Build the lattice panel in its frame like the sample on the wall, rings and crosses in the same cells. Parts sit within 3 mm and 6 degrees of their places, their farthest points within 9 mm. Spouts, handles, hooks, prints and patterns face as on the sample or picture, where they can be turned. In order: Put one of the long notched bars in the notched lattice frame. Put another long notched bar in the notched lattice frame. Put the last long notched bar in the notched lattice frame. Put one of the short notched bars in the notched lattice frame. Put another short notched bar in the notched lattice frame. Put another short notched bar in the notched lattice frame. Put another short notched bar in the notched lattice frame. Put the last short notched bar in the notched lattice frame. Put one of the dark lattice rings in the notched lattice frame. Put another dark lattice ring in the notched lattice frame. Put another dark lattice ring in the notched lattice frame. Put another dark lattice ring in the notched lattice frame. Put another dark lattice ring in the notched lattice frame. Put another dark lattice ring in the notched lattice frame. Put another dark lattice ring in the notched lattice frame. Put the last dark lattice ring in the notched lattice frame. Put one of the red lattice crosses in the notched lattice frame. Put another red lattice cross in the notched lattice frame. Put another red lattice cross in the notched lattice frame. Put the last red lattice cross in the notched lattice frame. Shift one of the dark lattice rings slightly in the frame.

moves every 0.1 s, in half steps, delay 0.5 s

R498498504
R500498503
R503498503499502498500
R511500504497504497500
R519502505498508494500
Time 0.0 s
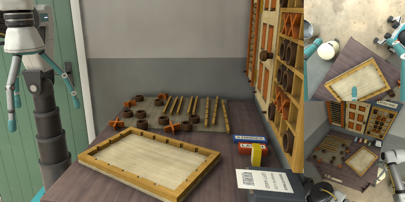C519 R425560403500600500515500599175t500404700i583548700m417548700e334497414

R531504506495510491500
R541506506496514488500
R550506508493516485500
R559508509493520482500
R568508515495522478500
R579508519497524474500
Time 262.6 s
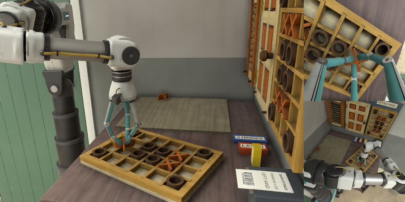C519 R473602440497600502420497560008t500495698i512506699m488506699e397513400

R498506504
R497506503
hold
hold
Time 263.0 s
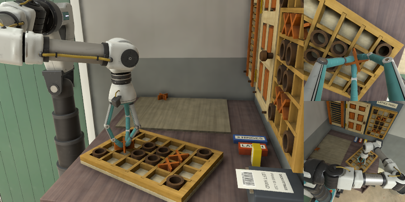C519 R473604440498600502420497560008t500495698i512506699m488506699e396514400

hold
Rt500508497i485493494m516491493
R498504501t500514494i477489490m524487489
R498508501t500515494i476488490m525486489
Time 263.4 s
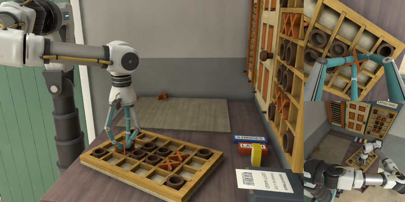C519 R474606440499600502420498560008t500495698i512506699m488506699e397514400

R498512501t500515494i476488490m525486489
R498514501m524485489
R498516501
R498516501
R498516501
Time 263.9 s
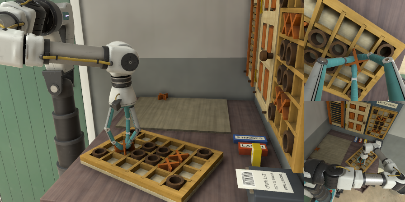C519 R473607440499600502420498560007t500496698i512507699m489506699e397514400

R498516501e503498500
R498514501e503496500
R498514501
hold
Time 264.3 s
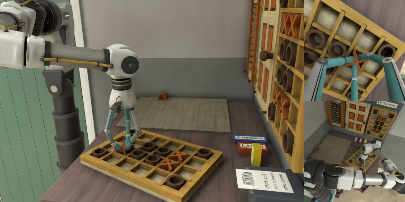C519 R473609440498600502420497559007t500497698i511507699m489506699e397515401

R498498501
hold
hold
hold
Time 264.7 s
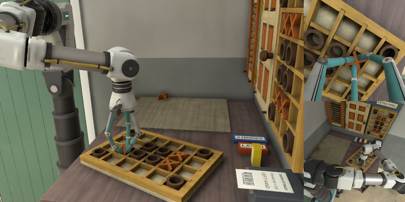C519 R473610440498600502420497559007t500496698i511506699m489506699e398515401

hold
hold
Rt500509497i484492494m516491494
Rt500502499i496498499m504498499
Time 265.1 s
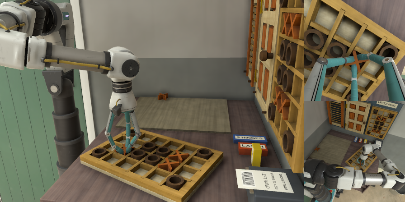C519 R473610440498600502420497559007t500496698i511506699m489506699e398514401

Rt500499500i501500500m499500500
Rt500499500i501501500m499501500
Rt500499500
hold
R500498503t500497500i503502500m498501500
R501494502t500489500i506504500m495503500
R501486502t500488501i507505501m494504500
R501472502i507504501m493504500
R502454506t500488502i506503500m494504500
R506434523500504500500t500489501i504502500
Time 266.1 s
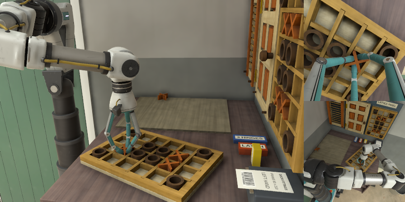C519 R473610440498600502420497560011t500494698i513507699m487507699e398514401

R509426549500510500500t500495500i501500500m500500501
R518436583500516500500i498499500
R524458609500520500500t500502500
R529478626503522500500
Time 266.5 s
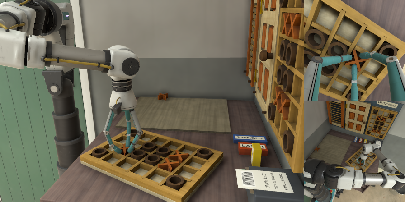C519 R474609440499600502420498560027t500484698i520512699m481511699e397514401

R530490630503526500500
R528496631503528500500e599524531
R528496631503530500500
R528498631503532500500
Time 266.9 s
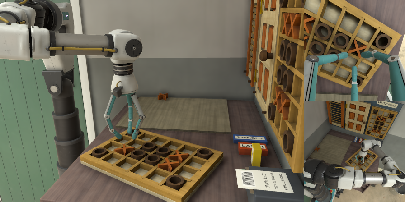C519 R476597447499600502423498564037t500475699i522513699m479512700e401513401

R527498630503534500500
R529498628504536499500
R529498628504536499500
R527498630506538501500e590522571
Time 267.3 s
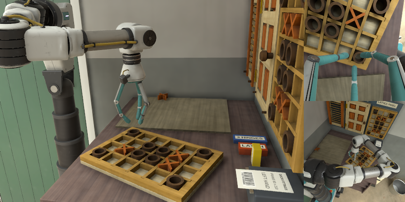C519 R481595469499600504433497575035t500476699i521512699m479512700e419518405

R528498631504538502500e590518577
R530498630504538502500
R530498630504536502500
R527498630506536501500
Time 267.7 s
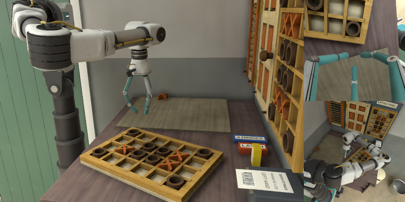C519 R487595492500600505450496586035t500476699i521512699m479512700e438523415

R527498630506534501500
R527498630504534499500
R529498628503532500500
R528498631504532502500
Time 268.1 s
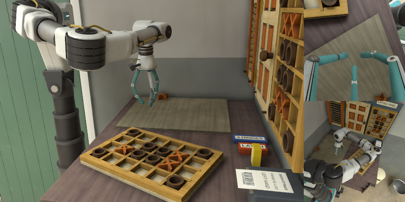C519 R493595515500600507471493596035t500476699i521512699m479512700e456526430

R530498630504530502500
R529500628504528502500
R526504625503524500500
R524516616504520499500
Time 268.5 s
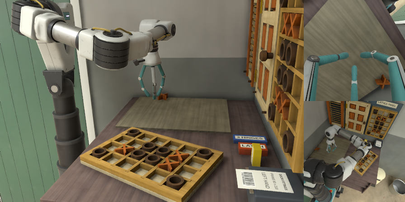C519 R498595538501600510493490599035t500476699i521512699m479512700e469530448

R522528601504516499500
R514536568502512499500
R508534539
R501522517502502499500
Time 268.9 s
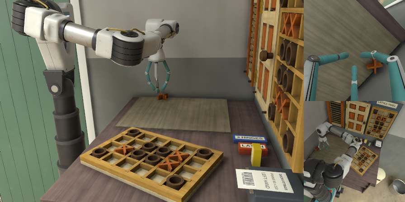C519 R503595559501599511510489599035t500476699i521512699m479512700e478532469

hold
R498500501
hold
hold
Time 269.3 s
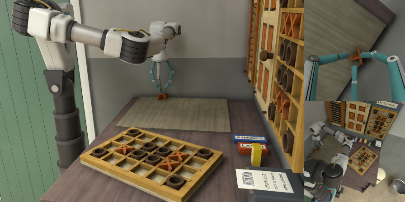C519 R508599580502599512523487597035t500476699i521512699m479512700e481534486

hold
hold
hold
hold
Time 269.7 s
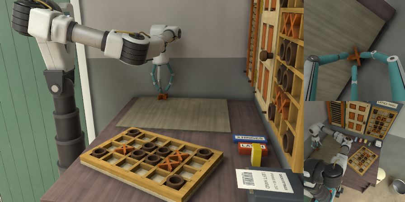C519 R509602582502599513524487596035t500476699i521512699m479512700e481536487

R498510504
R498522507499502498500
R498532507
R499534508
R498532507
R498526507502500499500t500502500i498499500m503498499
R499516508t500504500i496498500m504498499
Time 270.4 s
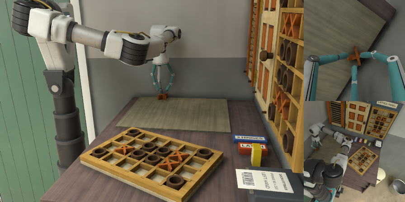C519 R509603582503599513524487596035t500476699i521512699m479512700e481536487

Rt500504500
R499500498497500500500i497498499m504498499
R496496488494500502500t500506498i492495497m509495497
R494496479490500503500t500501500i499499500m501499500
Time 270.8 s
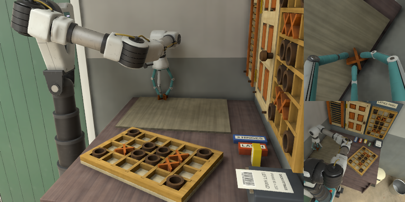C519 R509609583503599513524487596035t500477699i521512699m479512700e480539488

R492496478487500503500t500504499i495497499m504498499
R492498478487500503500t500497501i503502502m496503502
R492498478487500503500
R493498475487500503500t500497501i503503502m496503502
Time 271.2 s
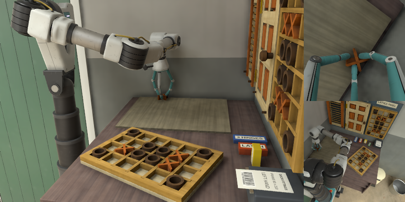C519 R509611583504599513524487596026t500481699i517510699m484510699e479540489

R492498478488500502500i501501500m499501500
R494498487
hold
hold
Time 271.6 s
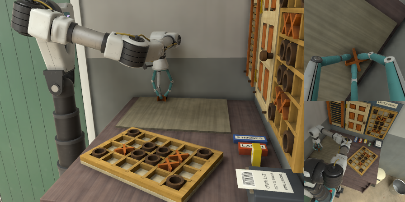C519 R508610578502600506524494597021t500483699i515508699m486508699e480538489

Rt500502500i498499500m502498500
Rt500505500i496498500m504497500
hold
Rt500505500i496498500m504498500
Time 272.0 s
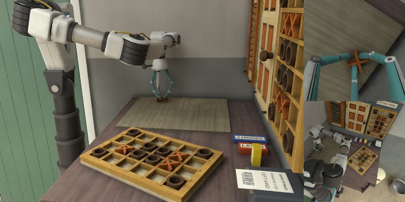C519 R507610574501600500524500597026t500481699i517510699m483510699e480537489

Rt500505500i496497500m504498500
Ri499500500m505498500
Rt500505500m500501500
Rt500505500m500501499
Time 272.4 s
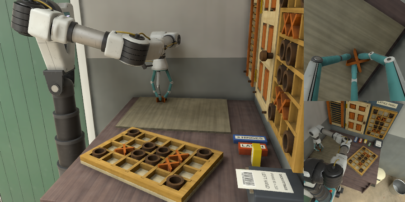C519 R507610574500600500524500597020t500484699i514508699m486508699e480537489

Rt500505500
Rt500505500
Rt500502499i494497498m506497498
Rt500505497i489493496m512493496
